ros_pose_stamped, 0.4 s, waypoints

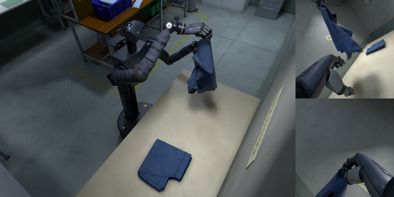R 574 82 1502, 64 31 -70, 63 31 71, 0, tips 17 47 121, 21 60 125, 3 60 125, -12 54 122, -27 57 109. L 451 321 1032, 42 -48 -77, -50 58 -64, 80, tips 15 0 124, 21 -94 125, 4 -94 125, -12 -95 121, -28 -96 106. Base. Camera 931 -851 2147, -43 47 -77, 79 61 -7
right_pose: {position: {x: 0.5743, y: 0.0818, z: 1.5016}, orientation: {x: 0.488, y: 0.784, z: 0.327, w: 0.203}}
right_gripper: {position: 0.0000}
right_thumb: {thumb_x: 0.0168, thumb_y: 0.0470, thumb_z: 0.1206}
right_index: {index_x: 0.0210, index_y: 0.0604, index_z: 0.1252}
right_middle: {middle_x: 0.0034, middle_y: 0.0600, middle_z: 0.1249}
right_ring: {ring_x: -0.0122, ring_y: 0.0543, ring_z: 0.1220}
right_little: {little_x: -0.0270, little_y: 0.0569, little_z: 0.1094}
left_pose: {position: {x: 0.4511, y: 0.3214, z: 1.0321}, orientation: {x: -0.330, y: 0.880, z: -0.321, w: 0.120}}
left_gripper: {position: 0.0796}
left_thumb: {thumb_x: 0.0149, thumb_y: 0.0004, thumb_z: 0.1245}
left_index: {index_x: 0.0207, index_y: -0.0944, index_z: 0.1252}
left_middle: {middle_x: 0.0042, middle_y: -0.0941, middle_z: 0.1251}
left_ring: {ring_x: -0.0122, ring_y: -0.0953, ring_z: 0.1214}
left_little: {little_x: -0.0279, little_y: -0.0955, little_z: 0.1064}
base: {forward: 0.0000, left: 0.0000, turn_left: 0.000}

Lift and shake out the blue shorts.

right_pose: {position: {x: 0.5738, y: 0.0816, z: 1.5024}, orientation: {x: 0.488, y: 0.783, z: 0.327, w: 0.203}}
right_thumb: {thumb_x: 0.0185, thumb_y: 0.0665, thumb_z: 0.1102}
right_index: {index_x: 0.0201, index_y: 0.0436, index_z: 0.1187}
right_middle: {middle_x: 0.0045, middle_y: 0.0519, middle_z: 0.1212}
right_ring: {ring_x: -0.0122, ring_y: 0.0542, ring_z: 0.1220}
right_little: {little_x: -0.0271, little_y: 0.0568, little_z: 0.1094}
left_pose: {position: {x: 0.4508, y: 0.3213, z: 1.0322}, orientation: {x: -0.330, y: 0.880, z: -0.321, w: 0.120}}
left_gripper: {position: 0.0802}
left_thumb: {thumb_x: 0.0151, thumb_y: 0.0007, thumb_z: 0.1244}
left_index: {index_x: 0.0206, index_y: -0.0945, index_z: 0.1252}
left_middle: {middle_x: 0.0042, middle_y: -0.0938, middle_z: 0.1251}
left_ring: {ring_x: -0.0122, ring_y: -0.0951, ring_z: 0.1214}
left_little: {little_x: -0.0278, little_y: -0.0952, little_z: 0.1065}
